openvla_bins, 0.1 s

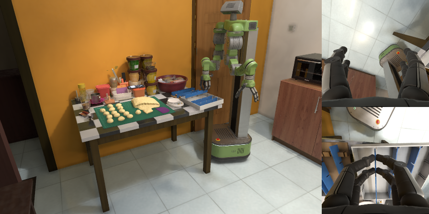R 415 -167 2081, 4 92 38, 53 30 -79, 0, tips 18 -6 146, 18 7 146, -18 7 145, -18 -6 145. L 658 -71 1697, 4 92 38, -74 -23 63, 126, tips 18 74 147, 18 -74 147, -18 -74 147, -18 74 147. Base. Camera 754, -4 -92 -39

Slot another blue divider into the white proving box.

128 128 128 129 130 126 0 128 128 128 128 128 128 128 128 128 128 128 128 128 128 128 128 128 128 255 128 128 128 128 128 128 128 128 128 128 128 128 128 128 128
